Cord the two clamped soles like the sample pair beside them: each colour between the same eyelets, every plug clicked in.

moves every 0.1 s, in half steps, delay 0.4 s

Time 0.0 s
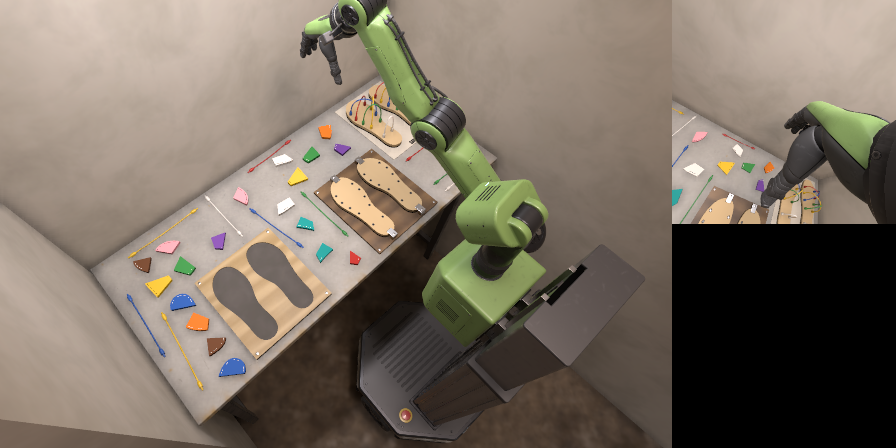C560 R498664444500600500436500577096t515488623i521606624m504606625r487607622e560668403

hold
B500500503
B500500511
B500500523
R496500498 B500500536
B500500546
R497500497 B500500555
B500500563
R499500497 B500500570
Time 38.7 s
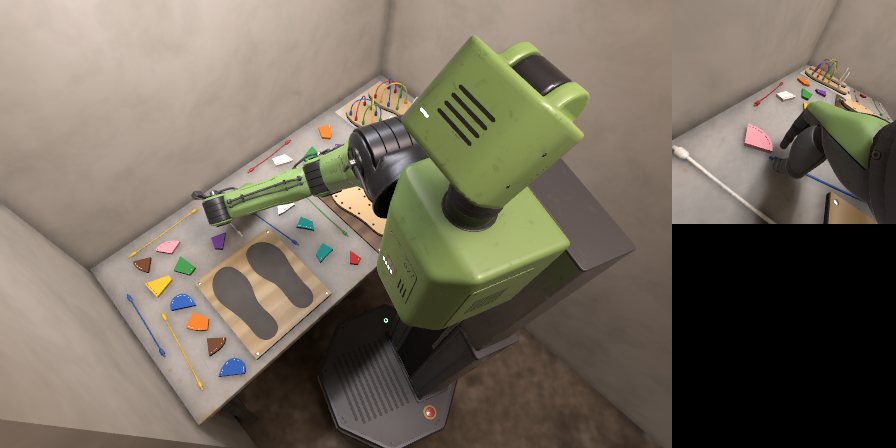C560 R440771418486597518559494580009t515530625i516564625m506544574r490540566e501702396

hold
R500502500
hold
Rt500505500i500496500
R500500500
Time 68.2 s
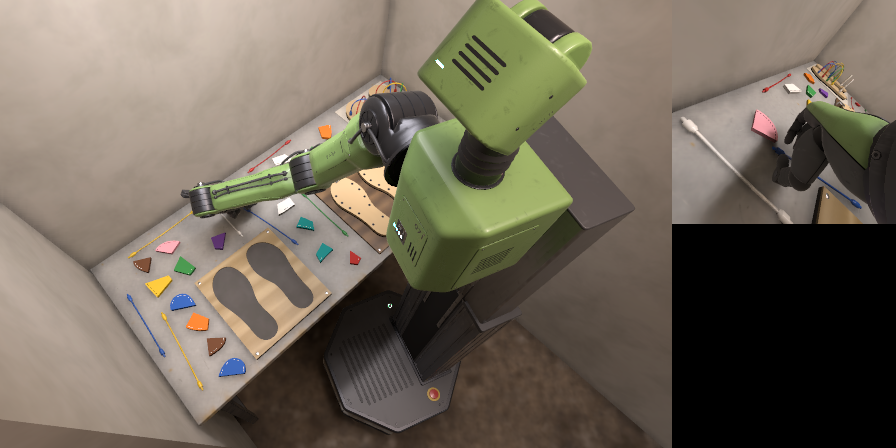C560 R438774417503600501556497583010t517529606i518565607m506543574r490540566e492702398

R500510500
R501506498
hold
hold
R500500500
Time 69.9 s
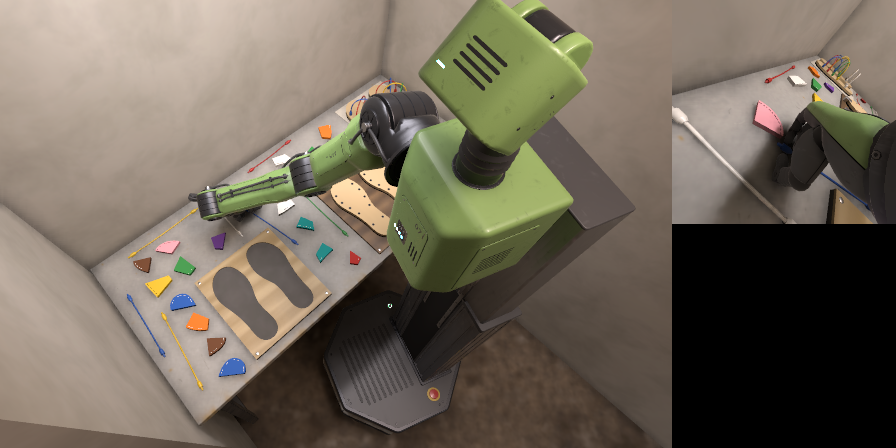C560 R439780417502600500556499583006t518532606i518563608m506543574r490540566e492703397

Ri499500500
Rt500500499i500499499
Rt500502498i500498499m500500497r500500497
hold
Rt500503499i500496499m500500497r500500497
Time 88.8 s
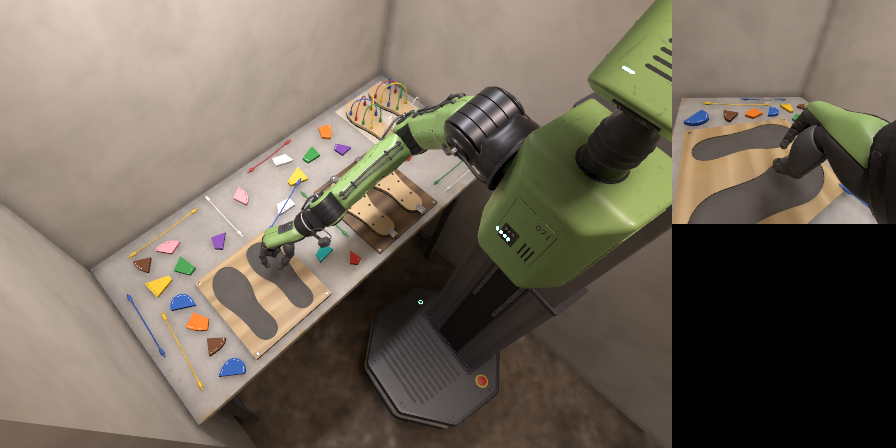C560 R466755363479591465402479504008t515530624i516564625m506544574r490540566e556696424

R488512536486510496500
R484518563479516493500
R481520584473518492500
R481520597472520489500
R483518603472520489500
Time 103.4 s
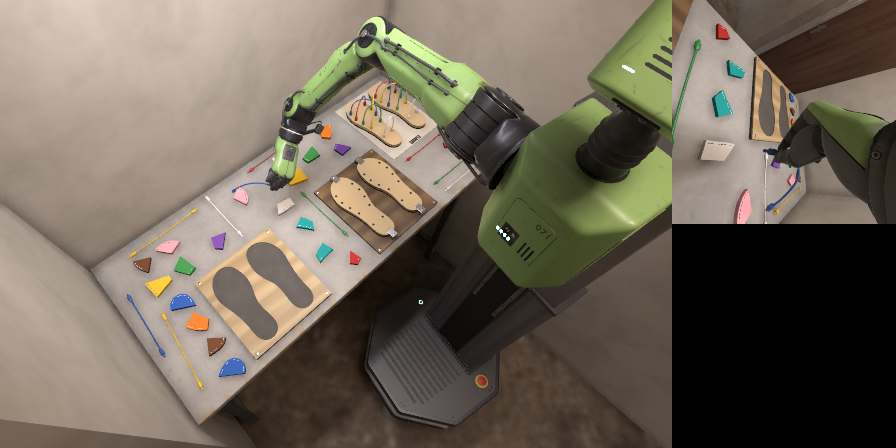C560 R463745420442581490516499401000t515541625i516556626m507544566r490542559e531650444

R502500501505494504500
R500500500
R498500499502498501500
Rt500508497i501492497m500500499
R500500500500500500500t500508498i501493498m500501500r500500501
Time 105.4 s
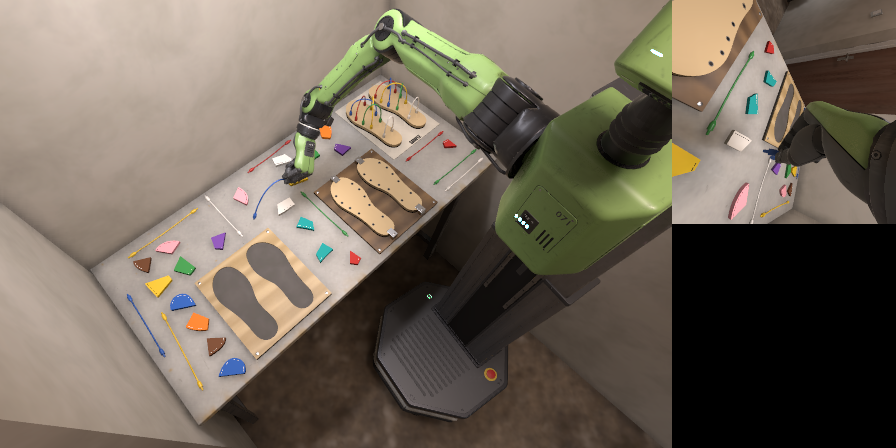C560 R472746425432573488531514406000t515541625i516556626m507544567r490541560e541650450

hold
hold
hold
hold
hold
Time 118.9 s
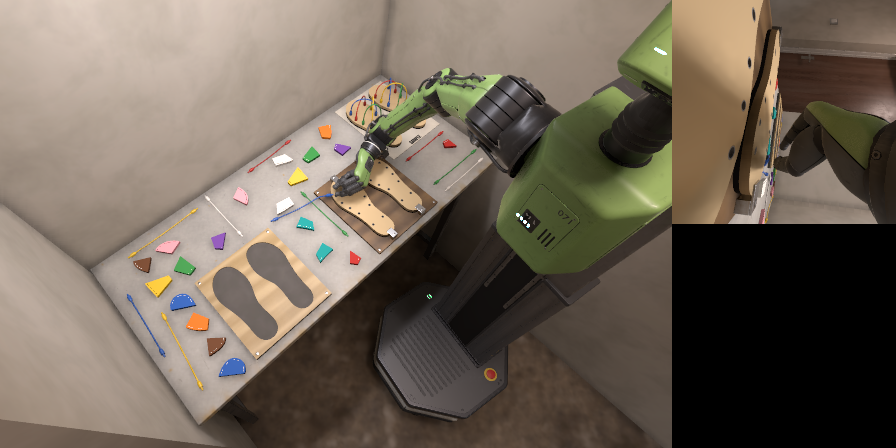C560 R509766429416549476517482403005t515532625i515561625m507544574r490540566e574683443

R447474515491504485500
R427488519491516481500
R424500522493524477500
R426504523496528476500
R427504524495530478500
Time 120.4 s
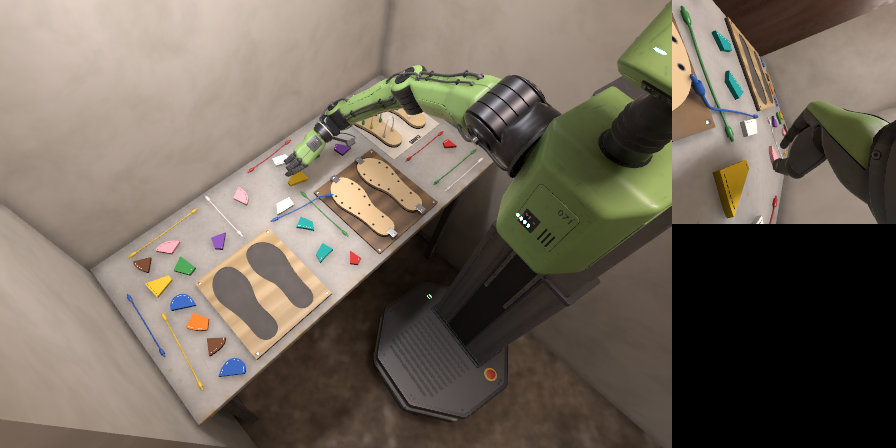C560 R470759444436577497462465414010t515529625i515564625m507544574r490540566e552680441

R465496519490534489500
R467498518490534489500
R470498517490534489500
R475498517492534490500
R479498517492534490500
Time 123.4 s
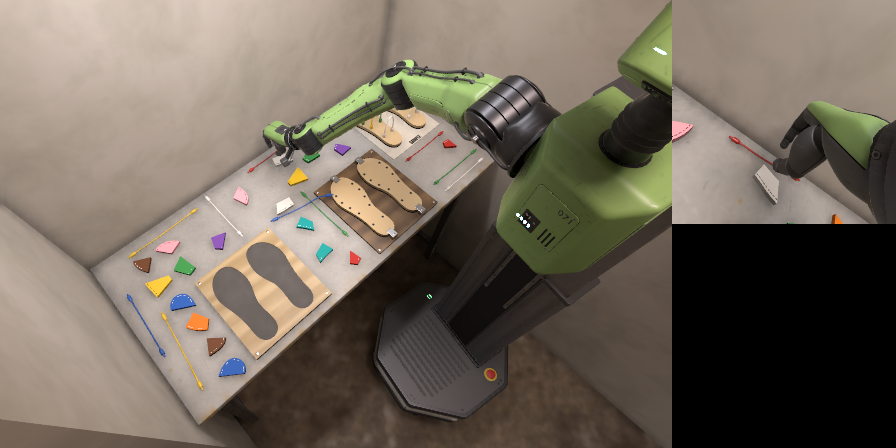C560 R459756461483596521430473566010t515529625i515564625m507544574r490540566e547676442

R499490497e500490500
R501474498e500474500
R500456500e499458502
R500446500e500448504
R500440500e499444506
R500448500e500448504
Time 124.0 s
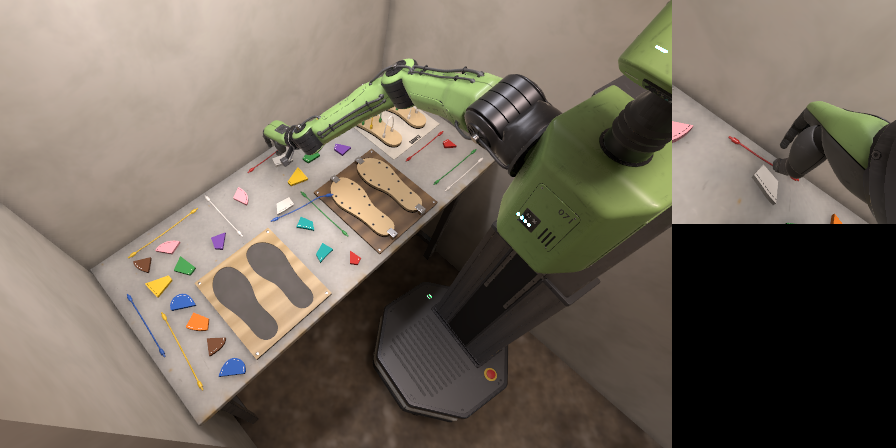C560 R459754461482596521430473566010t515529625i515564625m507544574r490540566e547673442

R500454500e500456500
R500466500e501466494
R500478500e501478494
hold
hold
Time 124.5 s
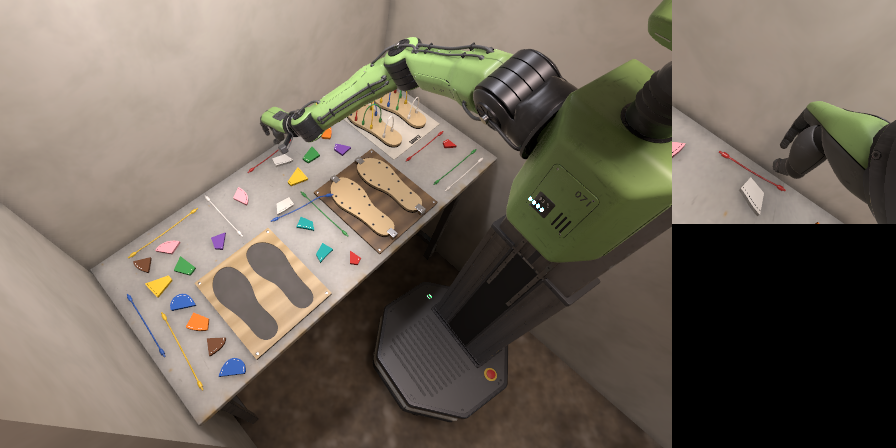C560 R459740461482596522430472566010t515529625i515564625m507544574r490540566e547660443

R500502500
B500500505
B500500519
R499498497 B500500538
R498498495 B500500554
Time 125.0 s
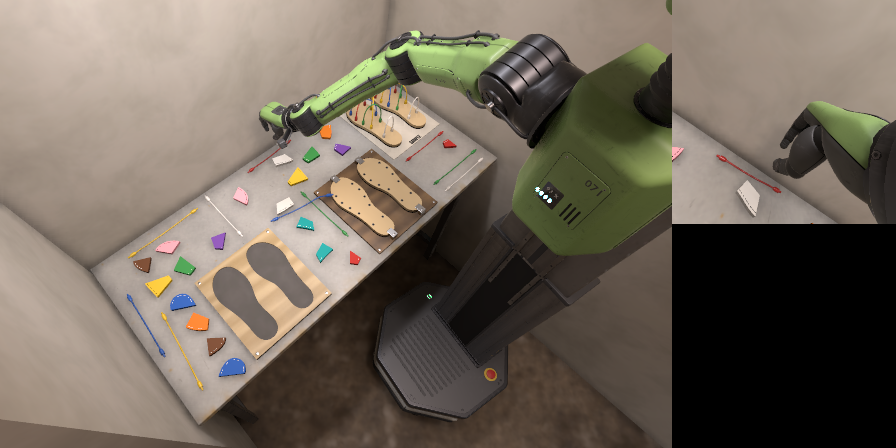C560 R459738461483596521430473566010t515529625i515564625m507544574r490540566e547657442

B500500562
R498500495 B500500563
B500500556
B500500543
R503498503 B500500527
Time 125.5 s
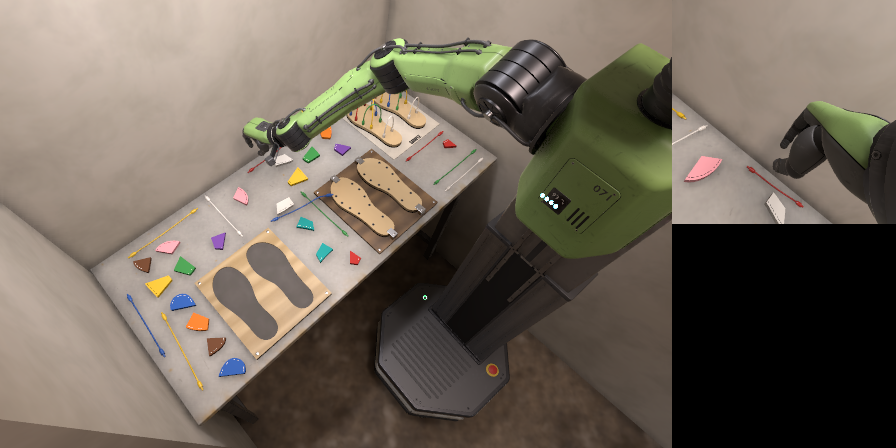C560 R445737437480596518421473556010t515529625i515564625m507544574r490540566e534657431

R502500505
R502500505
hold
hold
hold
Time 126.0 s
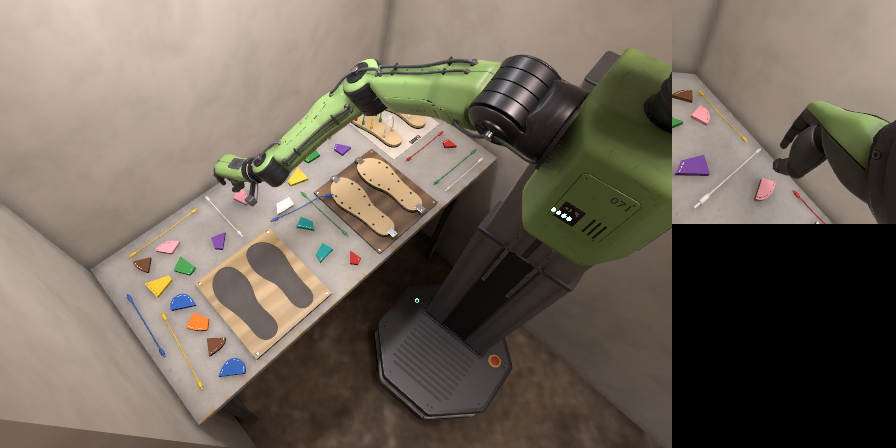C560 R434737413477596516415473544010t515529625i515564625m507544574r490540566e524657419

hold
Rt500499500i499501501
Rt500492501i499509502
Rt500479502i499524502
Rt500466500i500534499
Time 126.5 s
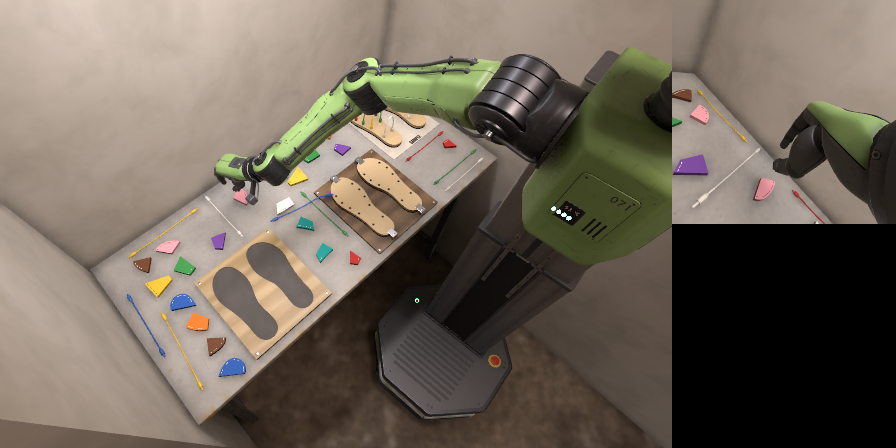C560 R435737414477596516415473544010t515529625i515564625m507544574r490540566e524657420

Rt501466497i501531496
Ri501519496
hold
Rt500496499
hold
hold
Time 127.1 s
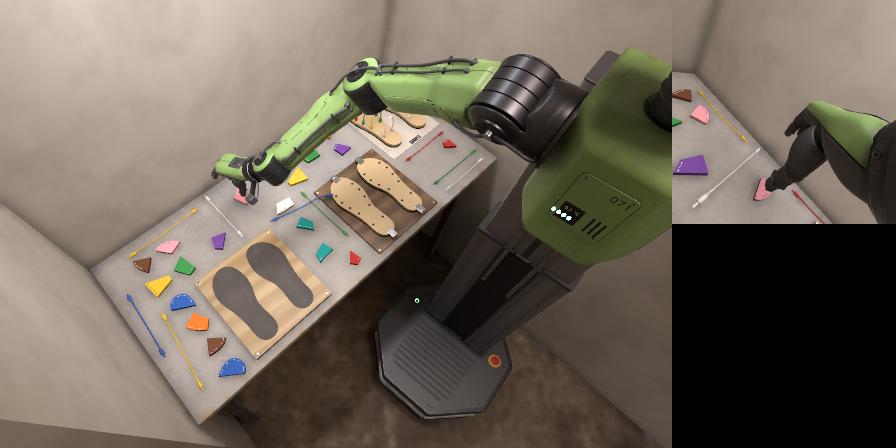C560 R435737414477596516415473544063t515494625i515601625m507544574r490540566e524657420

R507506499498504499500t500512502i500494502
R512514499498508499500t500517501i500488502
R514518498496508498500t500515499
R514518498496510498500t500510494i500488497
R517522497496512498500t500510487i500490491
R522528495495514496500t501511485i500488485
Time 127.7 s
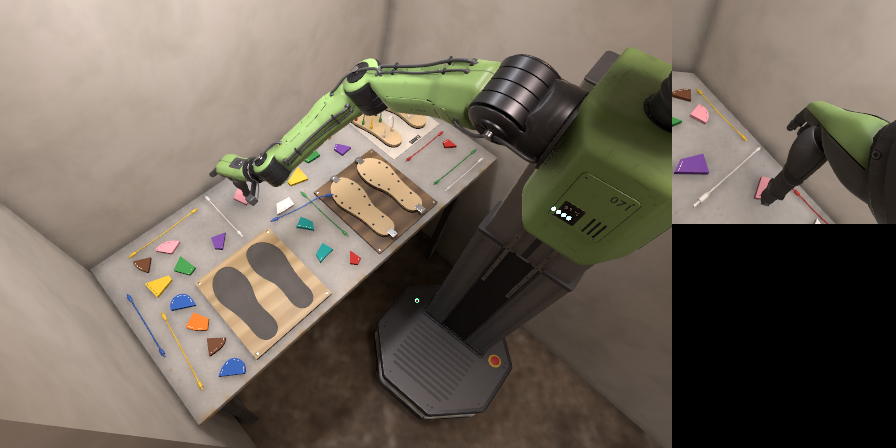C560 R436739414478596515416474547060t515497625i515600625m507544574r490540566e525658419

R527532495495516496500t501510488i501489485
R526532492495516497500t501512493i501490490
R526532492495516497500t501514497i501490496
R527534495495516497500i501490499
R527534495495516496500t500499500i500499500
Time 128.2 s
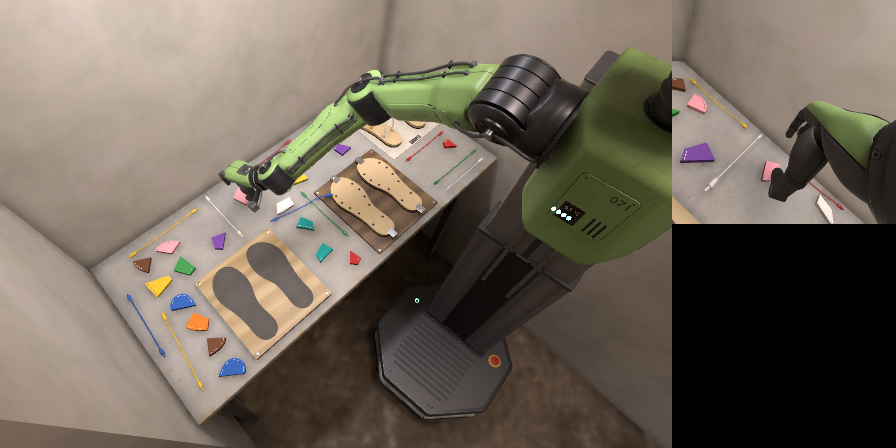C560 R441746413482597514421478557031t516516609i516580612m507544574r490540566e527664416

R528532493495516496500t499497499i500499499m500500498r500500498
R528532493495516497500t500498500i501496500m499500500r499500500
R527532495495516497500i500495500r500500501
R527534495495516497500t501503501r500500501
R525532494495516497500t500501500m500500501
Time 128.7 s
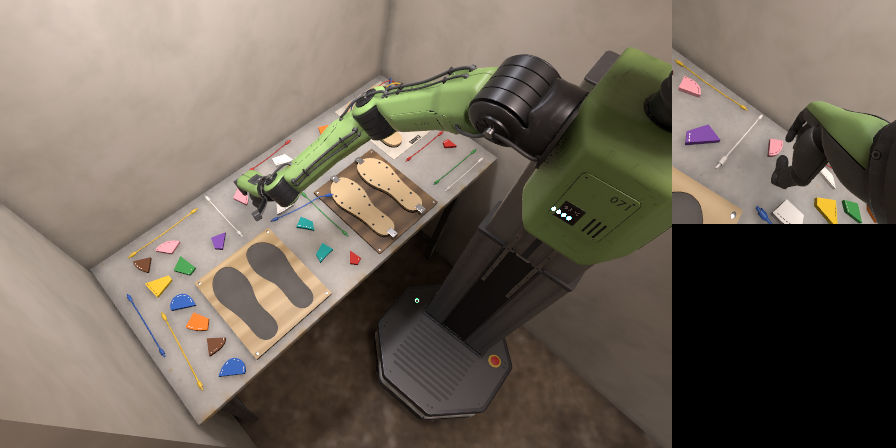C560 R448755411488599511430484570017t517525606i517571607m507544574r490540566e530670412

R526530492495516497500t500503499i500497499m500500499r500500499
R524528491497516497500t500500499i500499500m500500501r500501500
R524526491497514497500t500501499i500497499m501500500r500500499
R523526493496512498500t500501501i500500501m500500501r500500501
R519520493496510498500t500501500i500498499r500499500
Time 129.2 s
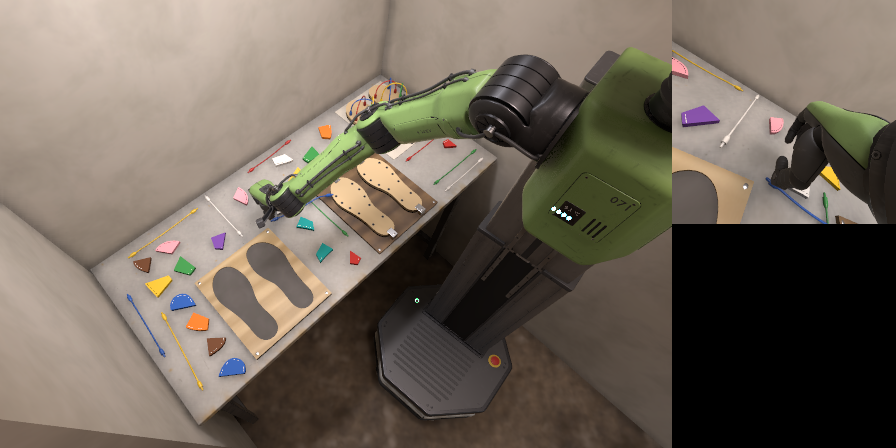C560 R455763409491599507441489580012t517527606i517566608m506544574r490540566e532675407

R511512494498506499500t501501501i500500501r500500501
R509510495498506499500
R508510497
R505506498500504500500
R503502497500502500500
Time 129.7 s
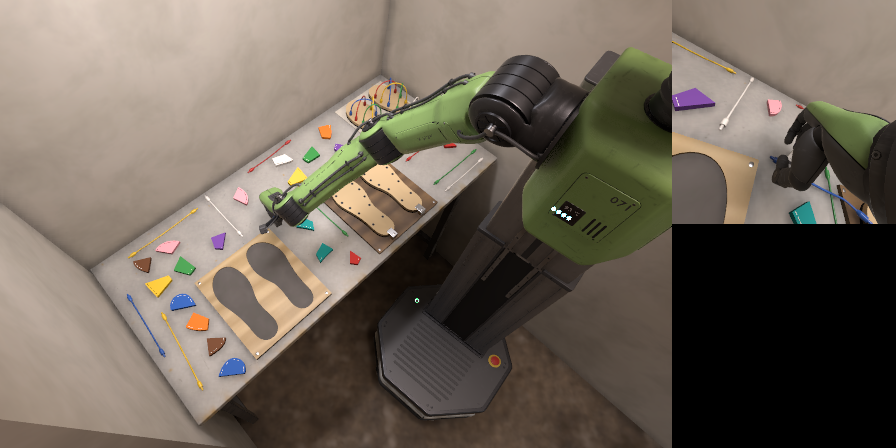C560 R460769407494600505449493586010t517529606i518564607m506543574r490540566e533679403

R503502497
R503502499
R502502501
hold
R500500500500502500500
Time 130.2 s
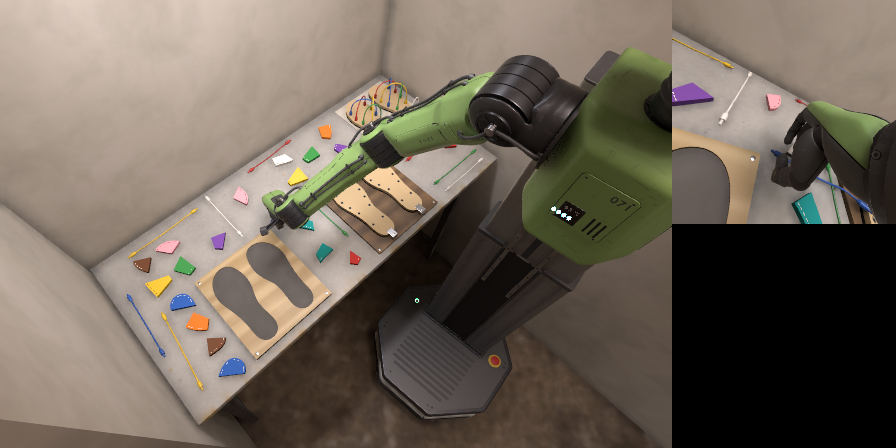C560 R462770407495600504452494587010t518529607i518564608m506543574r490540566e534680402

hold
R500500500
R499508506
R499518513499498497500
R499526513497498497500
R499528511496500498500
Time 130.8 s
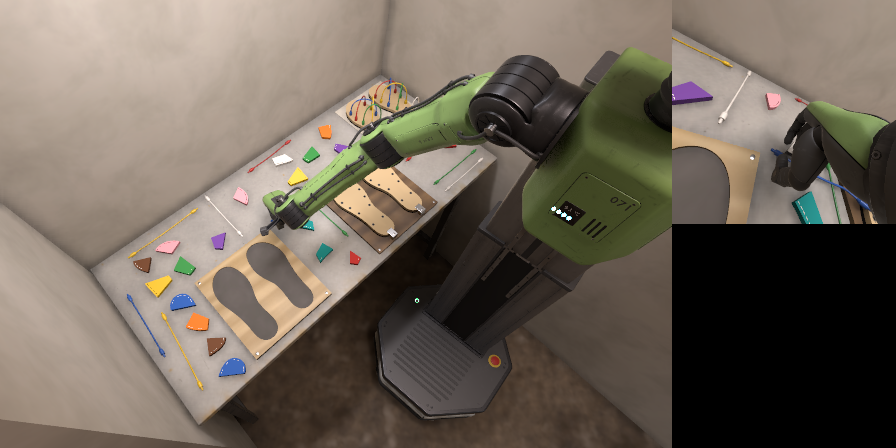C560 R462771407495600504452494588010t518529607i518564608m506543574r490540566e534680401

R498524508496500498500
R500520504496500498500
R499514502
R500508500
R500504500
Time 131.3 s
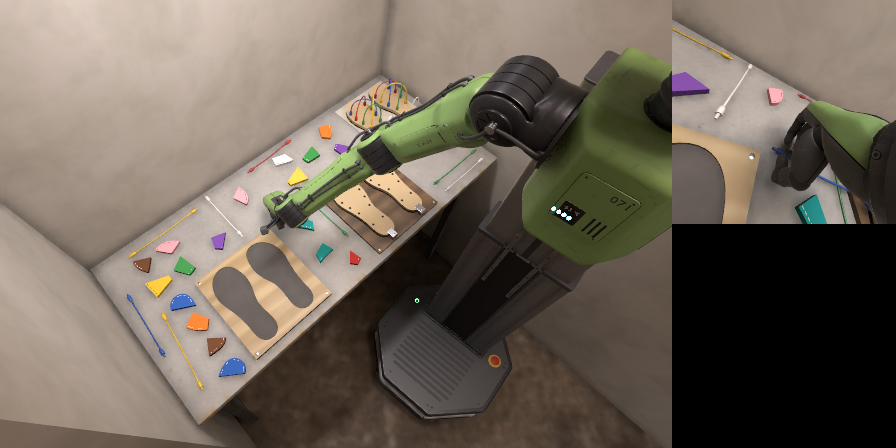C560 R462777410497600502452497588010t518529607i518564608m506543574r490540567e531681396

R501502498500500500500
hold
R502500501
hold
hold
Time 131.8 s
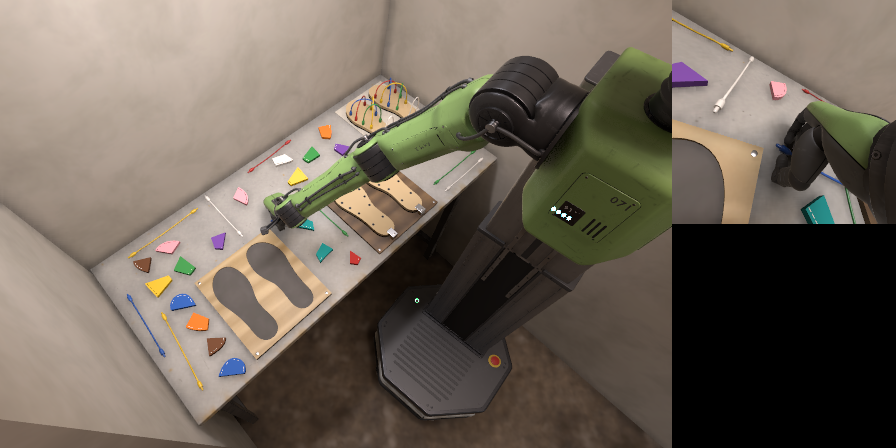C560 R462779410498600500452499588010t518529607i518564608m506543574r490540567e530682393

R500500500
hold
R500502500
R500504500500500500500
Rt500504500i501495500
Rt500505500
Ri500495500
Ri500495500
Rt499502500i500495500
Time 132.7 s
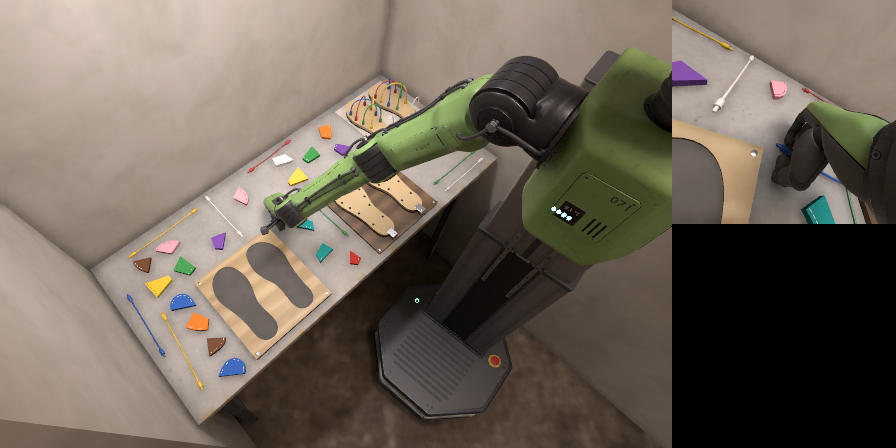C560 R462780410498600500452499588010t518529607i518564608m506543574r490540567e529682392

R502504501i501495500
Rt500500499i500499500
Rt500500499i500498499m500500499r500500499
R501502498t500502498i500497498m500500497r500500497
hold
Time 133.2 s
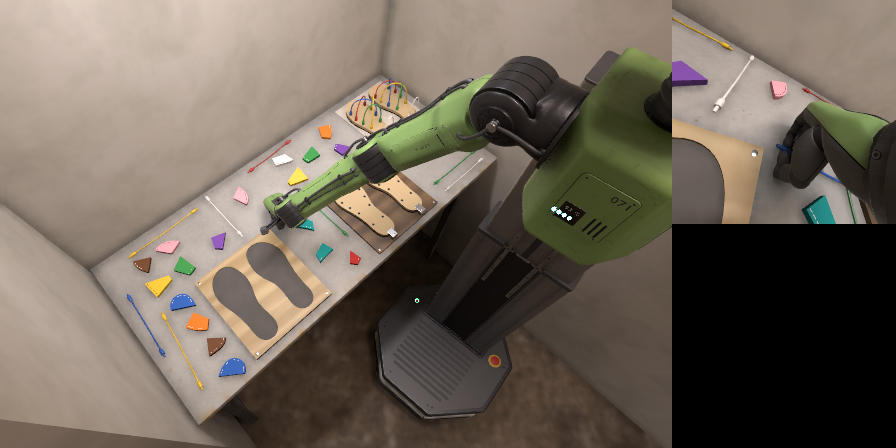C560 R462780410498600500452499588001t518534607i518557608m506543574r490540567e529682392

R501502498t501504499i501497499m500500497r500500497
R503502499500500500500m500500497r500500497
Rm500500497r500500497
Ri500496499m500500497r500500497
Rm500500497r500500497
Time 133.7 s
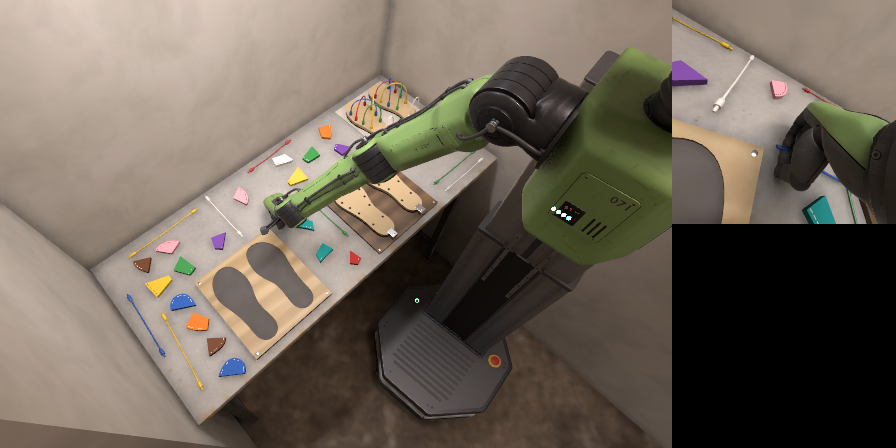C560 R462780410498600500452499588000t517535606i519556607m506543571r490540564e529682392

hold
Rm500501498r500501498
hold
R500498500
R500492500502500501500
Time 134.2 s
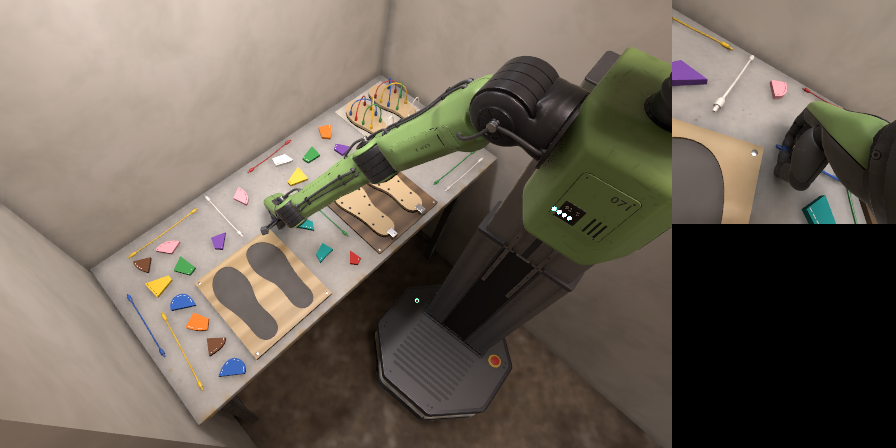C560 R462780410498600500452499588000t518535606i519555607m506544567r490540559e529682392

R495482496499498506500
R492476488496494509500
R494474471493484510500
R497476454492478507500
R506482450495478502500m500500499r500501499
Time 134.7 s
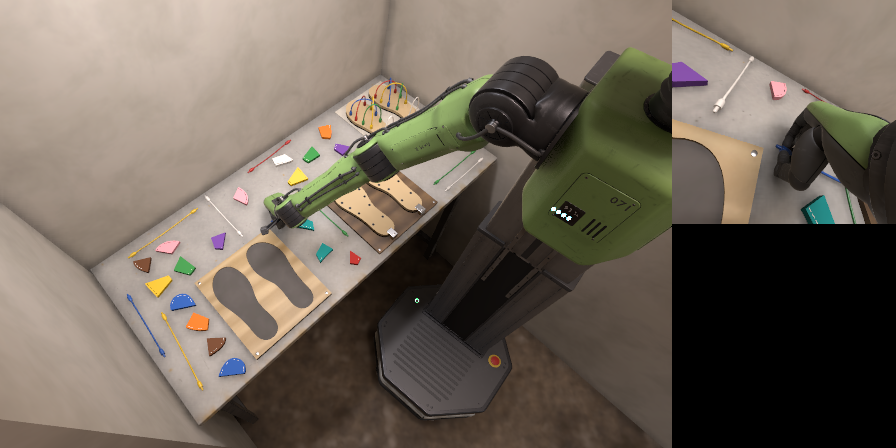C560 R461778409496600500451498587000t518535606i519555608m506544565r490541558e531681395

R515486454496480498500
R515490463503484495500
R510492474506488492500
R504498482506492492500
R502504490505496494500
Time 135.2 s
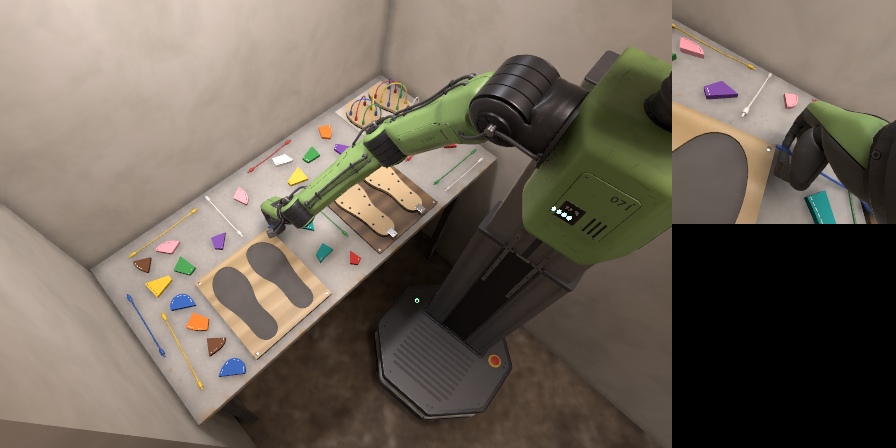C560 R462772399492600494437500578000t518535606i519555608m506544564r490542557e537680404

R502506496504498495500
Rt500502499i500497499
Rt500501500i500499500
Rt500499500i500501500
Rt500498500i500502500
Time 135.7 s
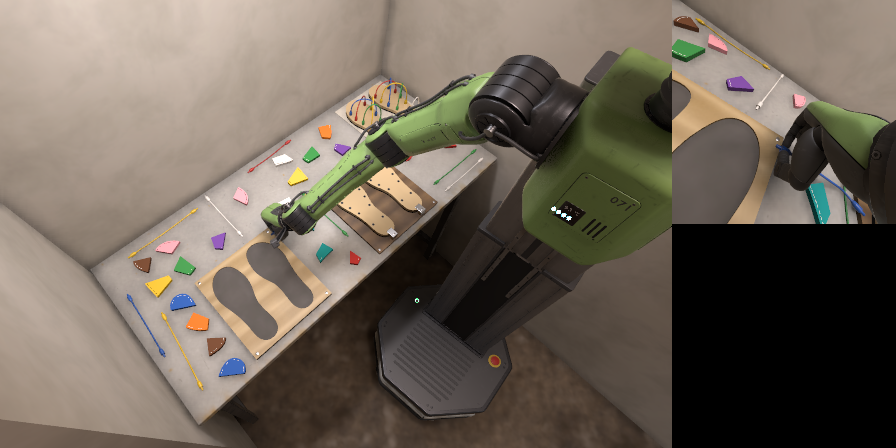C560 R463772395499600498432500574000t518535606i519555608m506544564r490542557e537681402

Rt500496500i500503499
Rt500495500i499504499
Rt500498500i499505500m500499502r500499502
Ri499504500m500499506r500499505
Rm500500506r500499505
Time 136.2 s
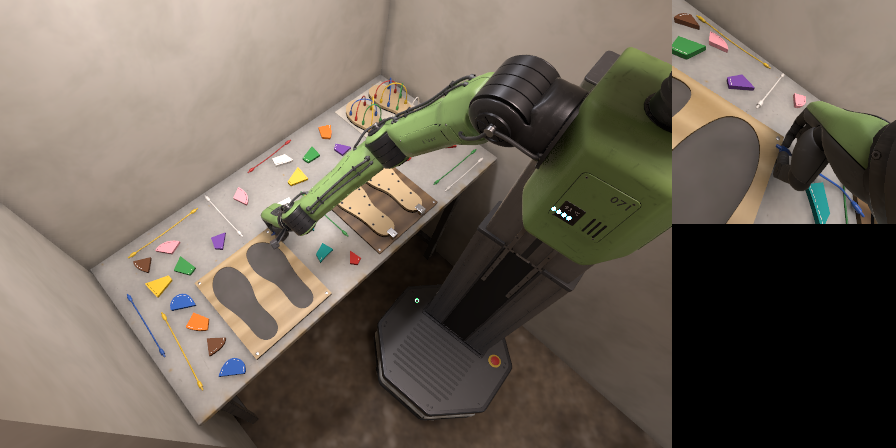C560 R463772395499600499432500574004t518532606i519558608m506544564r490542557e537681402

Ri500501500m500500506r500499506
Rm500500505
Rr500499503
Rr500500502
hold
